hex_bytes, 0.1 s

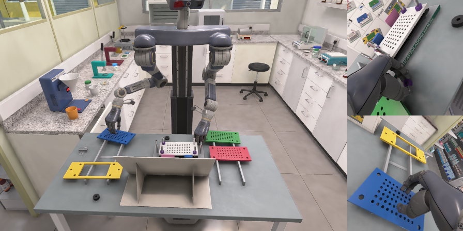R -372 778 1097, -1 100 -5, -34 -5 -94, 31, tips 15 24 124, 23 69 126, 7 70 125, -10 40 66, -21 39 59. L 141 839 1052, 0 100 0, 53 0 85, 14, tips 15 -29 125, 24 -57 125, 6 -59 125, -10 -40 61, -21 -40 55. Base. Camera 854, -1 52 85, 100 2 0

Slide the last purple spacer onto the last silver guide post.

800800800800800800AE38008008008008008008008008008008008008008008007F47F679A800800800FE8800800800800800800800800800800800800800800800800800800
